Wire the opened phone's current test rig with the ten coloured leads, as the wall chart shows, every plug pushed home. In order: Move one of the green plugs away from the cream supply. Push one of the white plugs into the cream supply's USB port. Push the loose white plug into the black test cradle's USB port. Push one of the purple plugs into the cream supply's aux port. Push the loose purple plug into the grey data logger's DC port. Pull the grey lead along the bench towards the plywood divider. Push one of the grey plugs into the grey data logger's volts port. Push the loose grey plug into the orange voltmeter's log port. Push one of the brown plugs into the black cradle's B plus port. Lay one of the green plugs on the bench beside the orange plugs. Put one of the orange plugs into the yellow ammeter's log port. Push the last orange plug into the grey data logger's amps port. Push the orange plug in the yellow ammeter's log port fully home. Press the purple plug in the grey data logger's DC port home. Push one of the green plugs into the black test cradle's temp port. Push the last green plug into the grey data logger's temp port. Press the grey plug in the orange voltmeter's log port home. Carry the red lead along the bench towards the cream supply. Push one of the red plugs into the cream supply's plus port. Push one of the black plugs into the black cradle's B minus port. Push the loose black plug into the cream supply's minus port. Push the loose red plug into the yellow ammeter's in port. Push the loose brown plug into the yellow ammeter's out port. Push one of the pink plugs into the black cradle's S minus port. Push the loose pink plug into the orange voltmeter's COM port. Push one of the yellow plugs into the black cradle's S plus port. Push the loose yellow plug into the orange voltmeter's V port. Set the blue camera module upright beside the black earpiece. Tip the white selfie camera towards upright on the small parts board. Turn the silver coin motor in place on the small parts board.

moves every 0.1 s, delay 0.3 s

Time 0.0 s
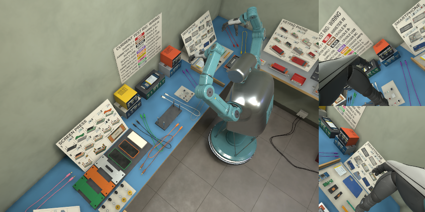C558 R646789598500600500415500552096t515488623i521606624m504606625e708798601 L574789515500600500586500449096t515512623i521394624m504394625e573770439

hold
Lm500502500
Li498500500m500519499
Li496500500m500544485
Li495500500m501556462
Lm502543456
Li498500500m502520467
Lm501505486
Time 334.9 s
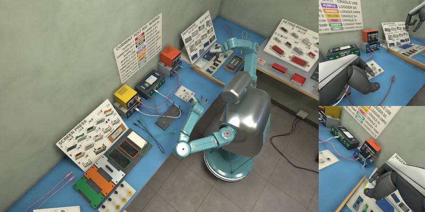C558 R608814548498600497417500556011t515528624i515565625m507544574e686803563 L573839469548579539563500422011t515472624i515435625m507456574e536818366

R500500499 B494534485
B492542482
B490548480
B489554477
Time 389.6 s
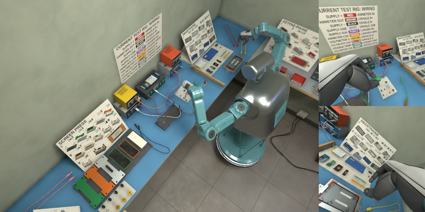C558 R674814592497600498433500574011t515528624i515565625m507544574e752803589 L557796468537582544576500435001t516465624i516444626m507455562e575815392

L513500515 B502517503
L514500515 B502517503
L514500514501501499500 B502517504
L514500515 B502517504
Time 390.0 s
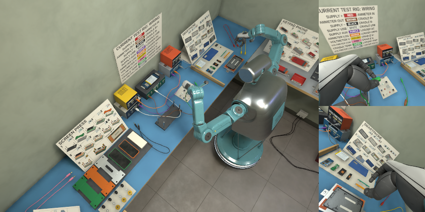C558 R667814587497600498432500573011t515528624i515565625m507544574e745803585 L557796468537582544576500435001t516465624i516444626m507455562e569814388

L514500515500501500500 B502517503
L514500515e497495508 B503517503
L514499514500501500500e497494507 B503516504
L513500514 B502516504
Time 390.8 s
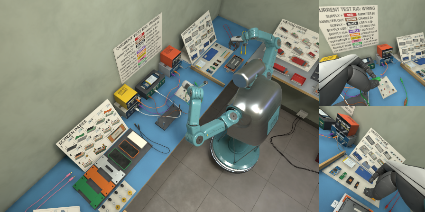C558 R652814577497600498430500572011t515528624i515565625m507544574e730804576 L557796468537582544576500435001t516465624i516444626m507455562e555811383

L511500512500501500500 B501514503
L511500511 B501513503
L510500510 B502512503
L509500510 B502511503
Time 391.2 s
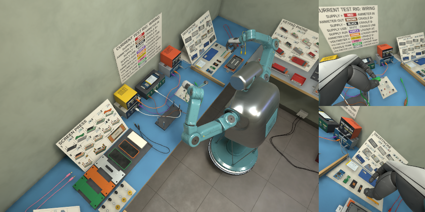C558 R646814572498600498429500571011t515528624i515565625m507544574e724804572 L557796468537582544577500436001t516465624i516444626m507455562e549809381

L509500510500501500500 B501511502
L509500508 B501510502
L508500507 B501509502
L506500508t500493498i501509497 B501508502
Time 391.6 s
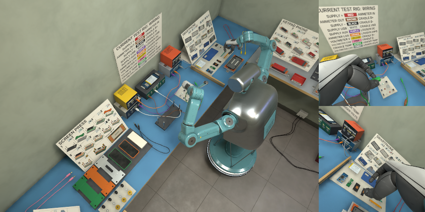C558 R641814568498600498429500570011t515528624i515565625m507544574e719804569 L557796468537582544577500436001t516465624i516444626m507455562e544808381

L505500507 B501507501
L505500505 B501506501
L505500504500501500500e501496501 B501505501
L503500503 B501504501
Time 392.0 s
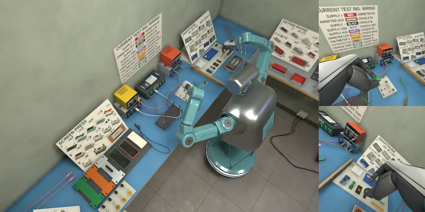C558 R637814565498600498428500570011t515528624i515565625m507544574e716804567 L557796468537582544577500436001t516465624i516444626m507455562e541807380

L502500502 B500503501
hold
L501500501
hold
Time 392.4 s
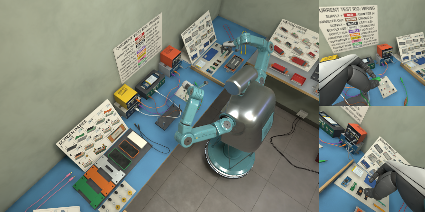C558 R635814564498600498428500570011t515528624i515565625m507544574e714804566 L557796468537582544576500435001t516466624i516444626m507455562e540806379

L500500501
hold
hold
hold
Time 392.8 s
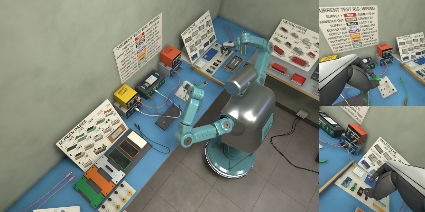C558 R635814564498600498428500570011t515528624i515565625m507544574e714804566 L557796468537582544576500435001t516466624i516444626m507455562e540805379

hold
R494503499499504501500
R486508497498510503500
R475514494497517505500
R468518492496523507500
R464522489495527508500
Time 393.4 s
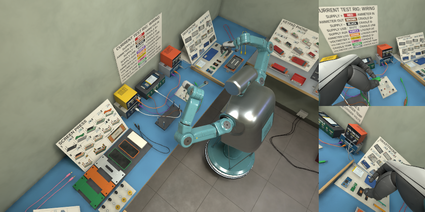C558 R633815563495600496433500574011t515528624i515565625m507544574e712803566 L557796468537582544576500435001t516466624i516444626m507455562e540805379

R464523487496528510500
R466524484497529510500e457484501
R468524482497529511500e454484498
R470523480499530511500e448483494
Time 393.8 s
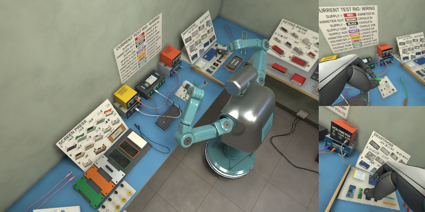C558 R618824559482598494464499593011t515528624i515565625m507544574e699798569 L557796468537582544576500435001t516466624i516444626m507455562e540805379

R472524478500530511500e445480488
R474524475501529511500e443475479
R476523473501529511500e442472469
R479523471503530510500e439475461
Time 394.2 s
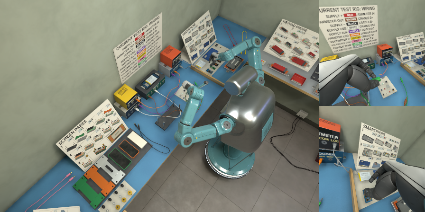C558 R606833552468595502501498600011t515528624i515565625m507544574e677791566 L557796468537582544576500435001t516466624i516444626m507455562e540805380

R481523469504530510500e438480452
R483523466505529510500e440492452
R484523465506529509500e441506452
R486524464506528508500e445523460
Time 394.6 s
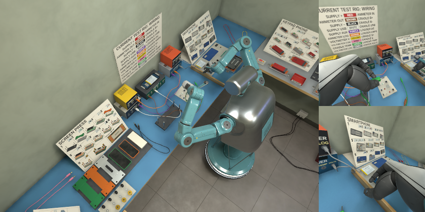C558 R594844540459588524548498588011t515528624i515565625m507544574e651780550 L557796468537582544576500435001t516466624i516444626m507455562e540805380

R488523465506526507500e451537469
R492518471505521506500e464535477
R495511480504514504500e478521480
R498506490502507502500e490508489
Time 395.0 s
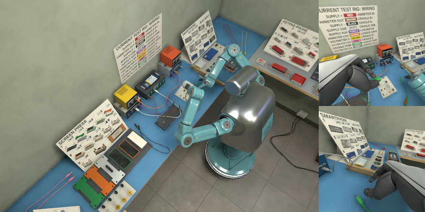C558 R589852527462581545576499565011t515528624i515565625m507544574e628789534 L557796468537582544576500435001t516466624i516444626m507455562e540805379

R499502497e497501495
hold
hold
hold
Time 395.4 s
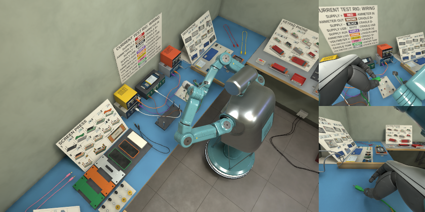C558 R587856520468576556587500550011t515528624i515565625m507544574e622794528 L557796468537582544576500435001t516466624i516444626m507455562e540805379

hold
hold
hold
R500501501
R498503506
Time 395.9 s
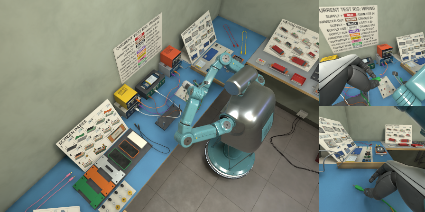C558 R587856520467577556586500550011t515528624i515565625m507544574e622794528 L557796468537582544576500435001t516466624i516444626m507455562e540805379

R495507511500499500500e500507507
R493512516500498500500e500513512
R492515518500497500500e500518515
R493514514e500516512
R496513509500499500500e499513507
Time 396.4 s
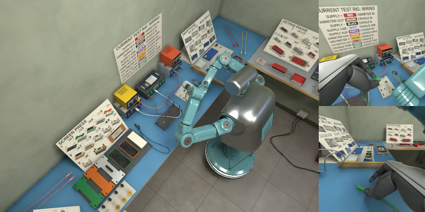C558 R586859525467577555586500552011t515528624i515565625m507544574e622797531 L557796468537582544576500435001t516466624i516444626m507455562e539806380

R498512505e499511505
R499509503
R500505501
hold
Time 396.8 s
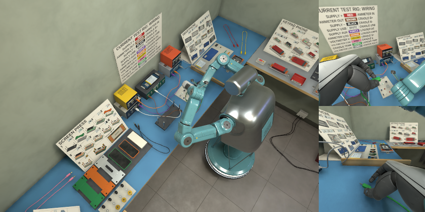C558 R583865529466577554585500553011t515528624i515565625m507544574e622803535 L557796468537582544576500435001t516466624i516444626m507455562e540805379

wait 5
Rt499499500
Ri499500500
Rt499504500i500495500
hold
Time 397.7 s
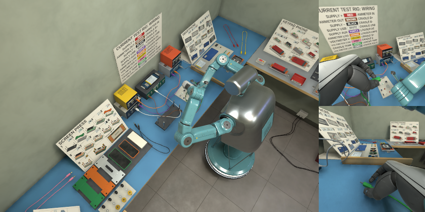C558 R583866529466577554585500553011t516529624i515565625m507544574e622804535 L557796468537582544576500435001t516466624i516444626m507455562e540805379

Ri501495500
Rt500504500i501494500
Rt499504500i500495500
Rt499504500i500495500
R500501500t499505500i501494500
Rt499504499i501496499
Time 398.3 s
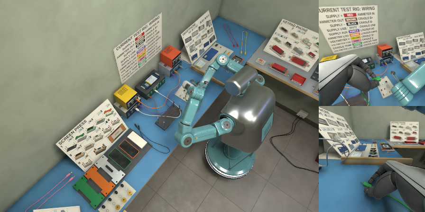C558 R583866529466577554585500553003t516533625i516558626m507544574e622804535 L557796468537582544576500435001t516466624i516444626m507455562e540805379

Rt500510497i502489496m500500498
Rt501517493i503484492m500500497
Rt501519493i503482492
Rt501520493m500500497 Lt501494498
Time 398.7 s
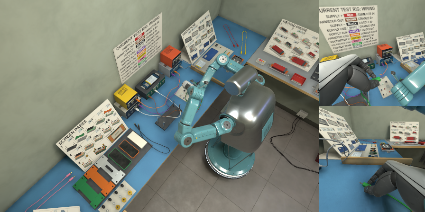C558 R583866529466577554585500553001t516534625i516556626m507544574e622804535 L557796468537582544576500435001t516466624i516444626m507455562e540805379

Ri502482493m500500497
Rm500500497
R501499500m500500497 L500499500501500499500
R504496499500499500500 L501496499502500498500
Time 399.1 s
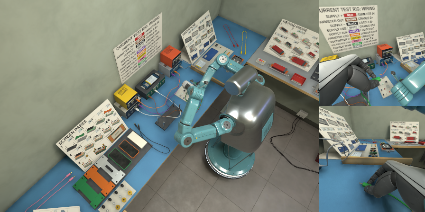C558 R583866529466577554585500553000t517535624i517555625m507544570e622804535 L557796468537582544576500435001t516466624i516444626m507455562e540805379

R508490498500498500500t501516495i503484494m500500497 L502492497503501497500
R511485497499497499500t501510497i502489496m500500497e508486505 L502487496506501496500
R510481499498496499500t501508498i502491497m500500497e511477503 L503482496508501494500
R508478503498494499500m500500497e514471503 L503479495509501492500
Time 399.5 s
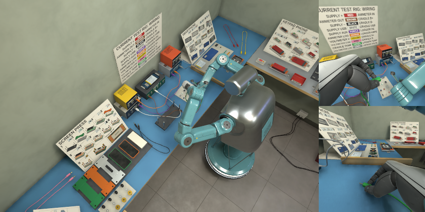C558 R584865529465577554584500554000t516535624i516556626m507544567e623802536 L558794468539580545576500435001t516466624i516445626m507455562e540806379

R509475509498491498500m500501498e522465505 L504476495510501491500
R510470514496487496500e531460508 L504475495511501490500
R511465519495483495500t501511497i501489496e542456510 L503475496511502490500
R512462523495479495500t501513496i501487495e552463519 L502474497510501491500
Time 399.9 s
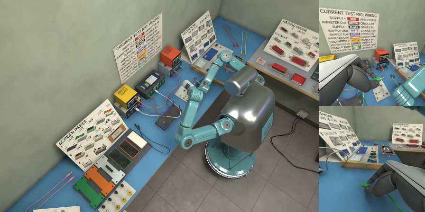C558 R588856529462578549580500561000t516535625i517556626m507544563e629790537 L559786466547571553575500434001t516466624i516445626m507455562e541807376

R511460523496477496500t502515495i502485494e556475525 L500472500509500491500
R509459523498476498500t502516494i503484493e556487528 L498469504510499491500
R506457523501475501500t502515495i503486494e557497530 L496467509510499491500
R504455525502473504500t501509497i501491497e561507532 L494465513510498491500
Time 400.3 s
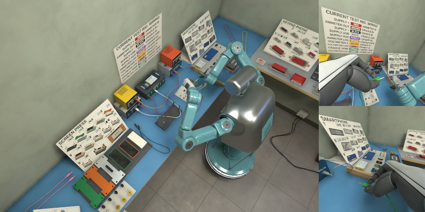C558 R593842537456584533561500580001t516535625i516556626m507545563e650775545 L561775465556555562574500433001t516466624i516445626m507455562e541807375

R502454527502471507500e561522535 L492468518509496493500
R500454526502471509500i501490497e555535535 L491475520507495495500
R500453523501472510500t502511497i502488496e550536527 L490485523505495497500t501491497i502510496
R500453518500475511500t502513496i503486495e543529517 L488495527502494498500t500493498i501508497
